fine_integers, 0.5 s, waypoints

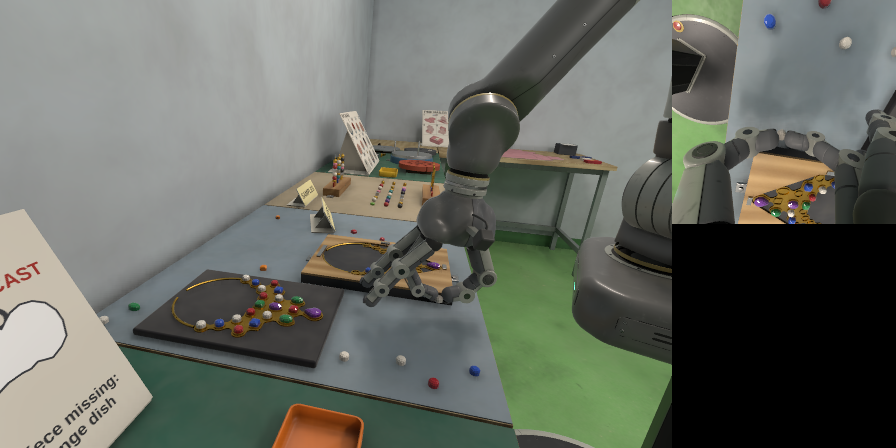R 349 214 835, 7 5 -100, 84 54 9, 6, tips 0 -18 158, 30 111 168, 0 11 160, -30 111 168. Base. Camera 217 747 1134, 50 -80 -33, -84 -54 5
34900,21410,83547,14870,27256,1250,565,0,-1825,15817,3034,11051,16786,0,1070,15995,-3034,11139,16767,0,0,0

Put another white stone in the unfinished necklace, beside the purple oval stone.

44422,12955,84994,10957,29146,1266,0,0,-1425,15612,3034,9980,17331,0,491,15709,-3034,10397,17244,-25,1,-2
